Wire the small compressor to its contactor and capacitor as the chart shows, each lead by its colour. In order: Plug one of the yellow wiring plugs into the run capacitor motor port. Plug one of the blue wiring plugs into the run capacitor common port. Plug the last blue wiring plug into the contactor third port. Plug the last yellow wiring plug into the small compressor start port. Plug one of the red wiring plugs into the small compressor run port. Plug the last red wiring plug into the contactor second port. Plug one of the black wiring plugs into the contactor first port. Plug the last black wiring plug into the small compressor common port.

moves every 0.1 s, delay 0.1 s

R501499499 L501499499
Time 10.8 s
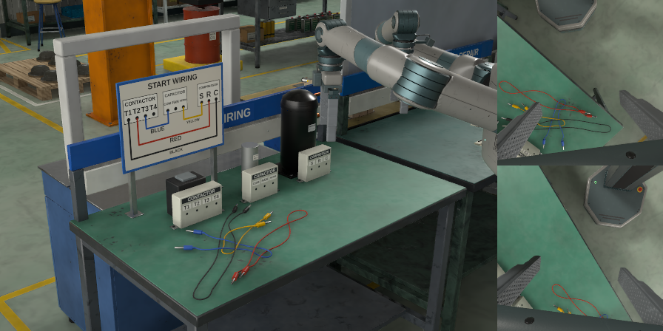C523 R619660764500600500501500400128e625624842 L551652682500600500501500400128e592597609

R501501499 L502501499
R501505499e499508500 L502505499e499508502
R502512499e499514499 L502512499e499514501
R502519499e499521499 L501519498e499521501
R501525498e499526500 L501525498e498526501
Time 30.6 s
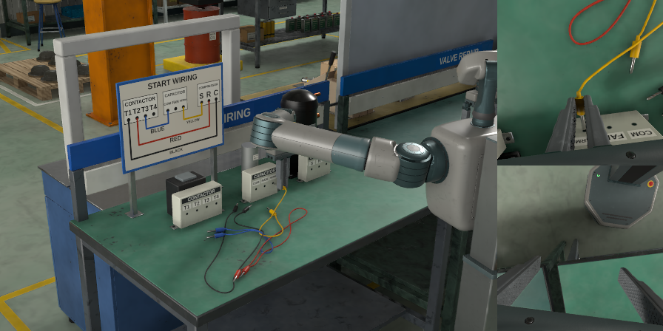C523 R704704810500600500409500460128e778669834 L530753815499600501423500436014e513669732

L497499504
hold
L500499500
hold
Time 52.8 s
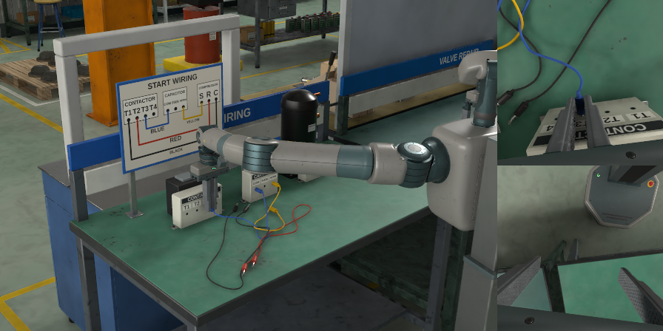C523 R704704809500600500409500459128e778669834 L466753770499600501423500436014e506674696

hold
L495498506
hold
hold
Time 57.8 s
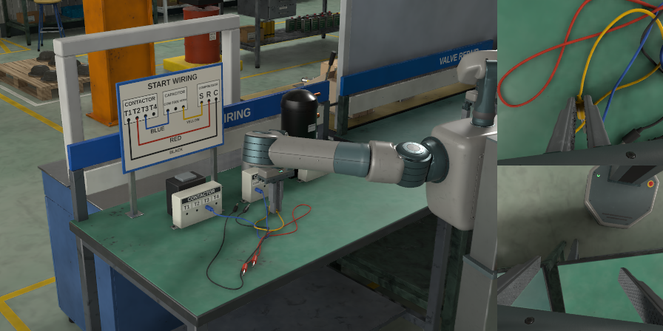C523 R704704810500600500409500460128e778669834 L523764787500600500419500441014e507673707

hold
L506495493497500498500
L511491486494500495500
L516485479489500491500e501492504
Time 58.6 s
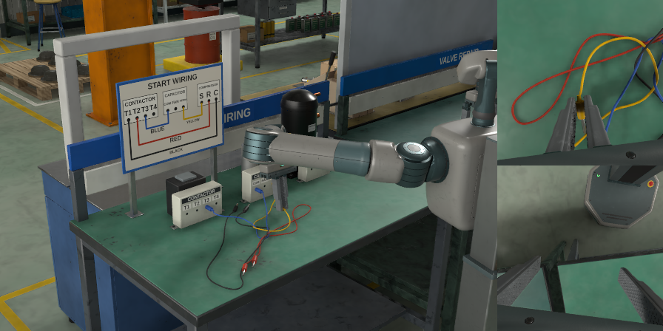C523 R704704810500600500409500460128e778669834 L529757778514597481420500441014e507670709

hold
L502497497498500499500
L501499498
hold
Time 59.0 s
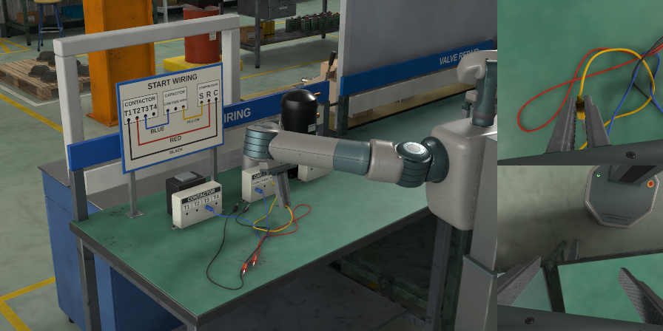C523 R704704810500600500409500459128e778669834 L531755776517596476419500441014e508670710

hold
hold
hold
L500500499
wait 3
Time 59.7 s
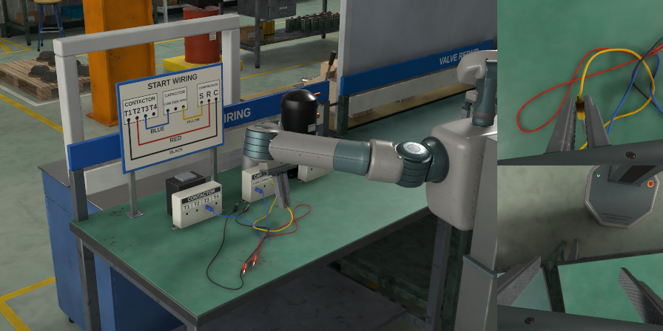C523 R704704810500600500409500460128e778669834 L530755776517596476420500441014e508670710

L506493507
L513487517
L524482532502500502500
L533481544504499503500e510487541
L541485553506498504500e514484549
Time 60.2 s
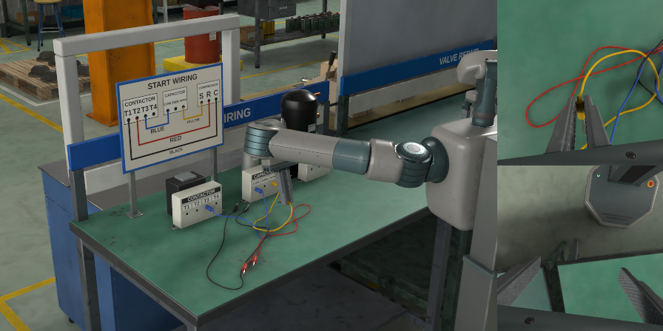C523 R704704809500600500409500460128e778669834 L534752781517596477420500441014e508669715

L544490556507498505500
L546496557509498506500
L546499558510498507500
L547500558510498507500
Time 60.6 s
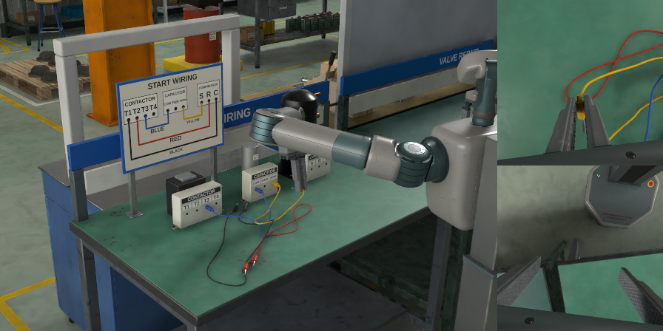C523 R704704810500600500409500460128e778668834 L548748799511598484421499439014e514664731

L546500558510498507500e529493556
L545501558509498506500e532493555
L543503559508498506500
L534506557506498504500
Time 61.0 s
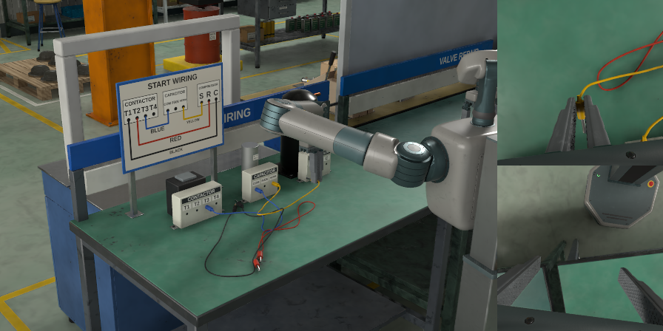C523 R704704810500600500409500459128e778668834 L564749819503600495422499437014e523661749

L523509554505499503500
L508511543
L498510530
L495507516
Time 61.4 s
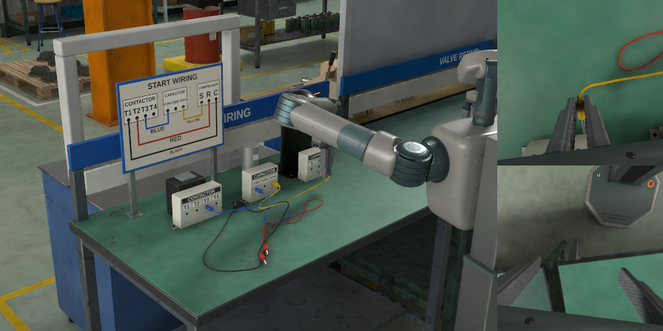C523 R704704810500600500409500459128e778668834 L573752838499600500423499436014e534663765

hold
hold
hold
hold
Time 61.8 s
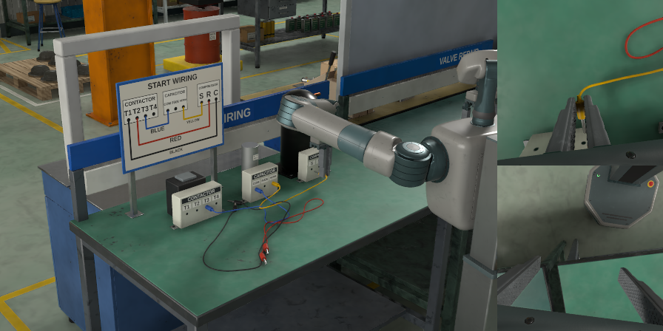C523 R704704810500600500409500459128e778668834 L572754842499600501423500436014e536665767

hold
hold
L499498498
hold
hold
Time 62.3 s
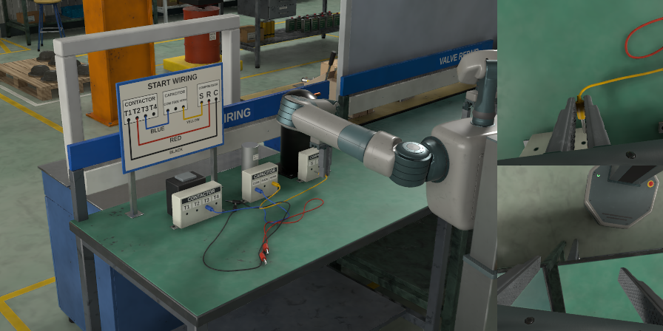C523 R704704810500600500409500460128e778668834 L572754842499600501423500436014e536665767

L499499499
hold
hold
hold
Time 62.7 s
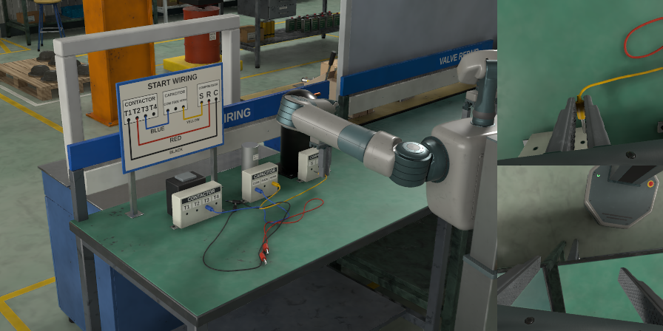C523 R704704810500600500409500460128e778668834 L572753842499600501423500436014e536665767

L500499502
L499499506
L498499509
L497499509
L496499507
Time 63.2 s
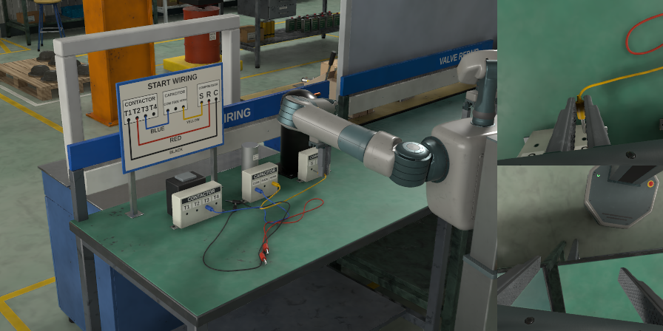C523 R704704810500600500409500460128e778668834 L571753844499600501423500436014e537666768

L495498506e506500507
L495498505
L495498505
L496499503
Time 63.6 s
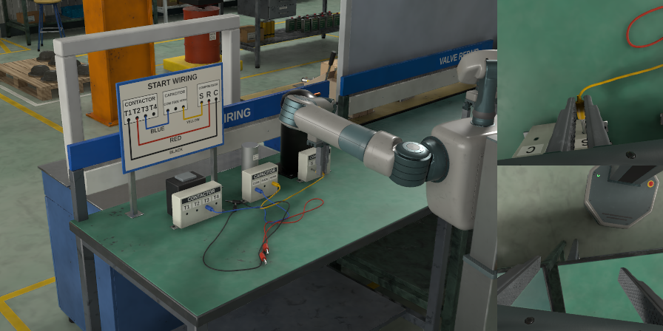C523 R704704810500600500409500459128e778668834 L570753847499600501423500436014e538666770

hold
hold
hold
hold
L497499502
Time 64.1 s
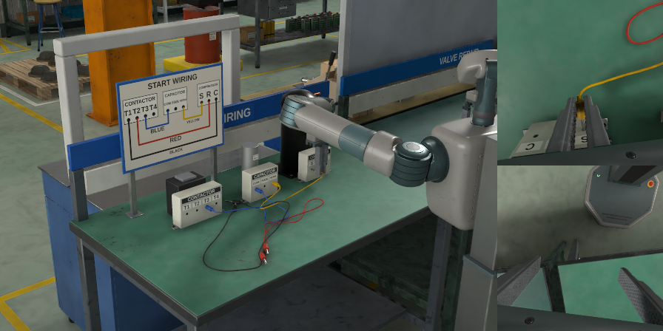C523 R704704810500600500409500460128e778668834 L569753848499600501423500436014e539666770

L494499506
L491499509
L490499511501500501500
L489499511502499502500
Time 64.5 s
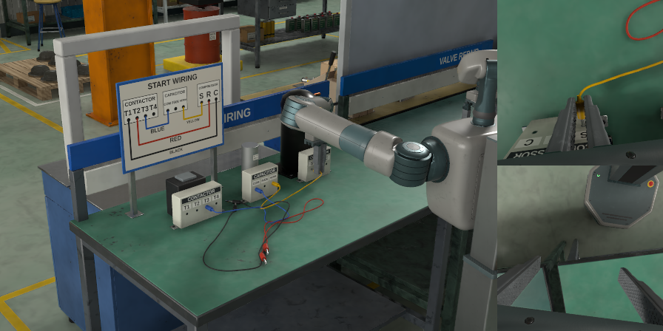C523 R704704810500600500409500460128e778668834 L568753850500600500423500436014e539667771

L490499511503500503500
L489499511
L490499510504500502500
hold
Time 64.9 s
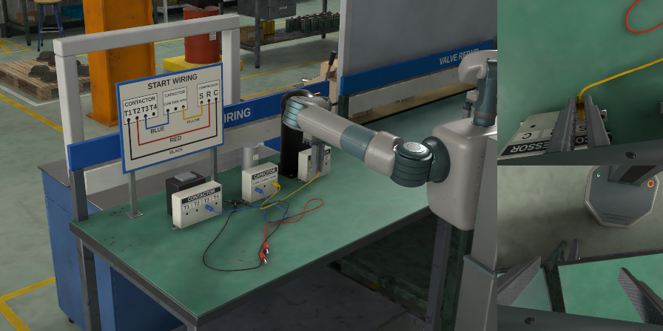C523 R704704809500600500409500459128e778669834 L566753852498600501423499436014e541668772

hold
L494499505
hold
hold
L498499501501500501500
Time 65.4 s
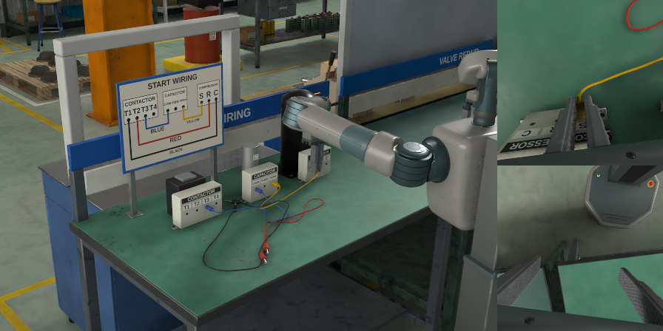C523 R704704809500600500409500459128e778669834 L565753852499600501423500436014e541668772

L501499497500500500500
L501499497500500499500
hold
L501499497
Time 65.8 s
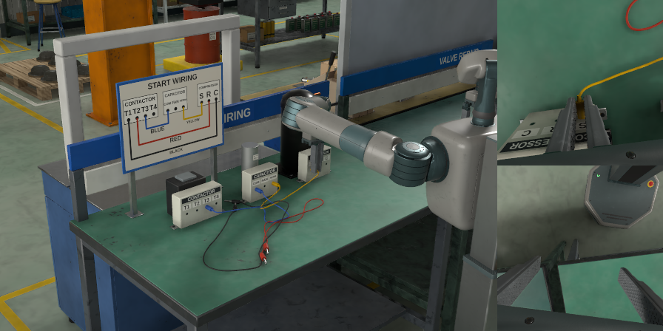C523 R704704810500600500409500460128e778669834 L565753852499600501423500436014e540668772

hold
hold
hold
L502499497499500500513
hold
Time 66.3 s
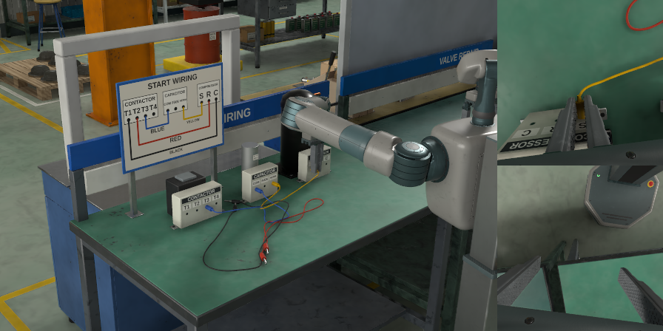C523 R704704810500600500409500460128e778668834 L565753852499600501423500436014e540668772

hold
hold
L499494495
L499486489
